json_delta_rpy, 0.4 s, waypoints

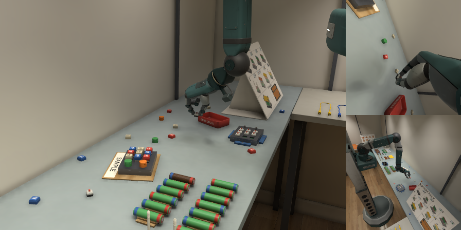R 520 -168 87, 14 -42 -90, 99 15 8, 3, tips 15 33 125, 16 58 125, 6 44 71. Base. Camera 163 833 426, 39 -87 -31, -91 -41 1

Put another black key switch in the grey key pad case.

{"arm": {"position": {"x": -119.3, "y": -15.0, "z": -4.5}, "rotation": {"roll": -0.2, "pitch": -1.8, "yaw": -8.1}, "grip": 0.00, "thumb": {"thumb_x": 0.5, "thumb_y": 4.1, "thumb_z": -0.9}, "index": {"index_x": 0.8, "index_y": -3.7, "index_z": -0.7}, "middle": {"middle_x": 0.0, "middle_y": -0.1, "middle_z": -0.3}}}
